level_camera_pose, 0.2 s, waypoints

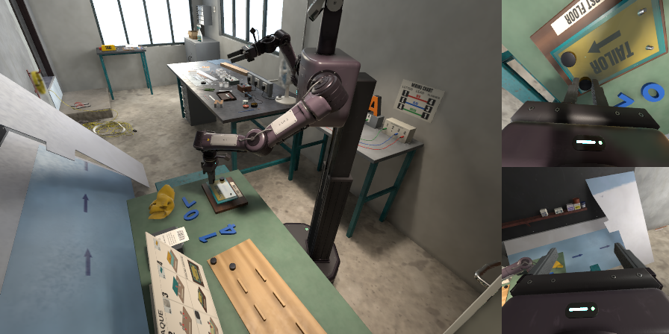R -95 290 1405, -93 29 -21, -22 2 98, 110. L -184 807 1047, 0 100 0, -18 0 -98, 24. Base. Camera 878, 1 57 82, 100 -2 0
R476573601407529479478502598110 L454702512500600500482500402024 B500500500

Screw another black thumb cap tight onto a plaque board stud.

R476573601407530479478502598110 L454702512500600500439500421014
